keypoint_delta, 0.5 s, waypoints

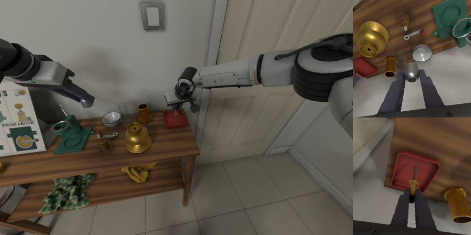R -9 393 534, -20 84 51, -93 1 -37, 12. L -318 236 381, 7 82 57, -99 0 12, 32. Camera 486, 0 65 76, 100 0 0

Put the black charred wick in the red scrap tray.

R493546524495499498504499501 L500500500512500499488500502
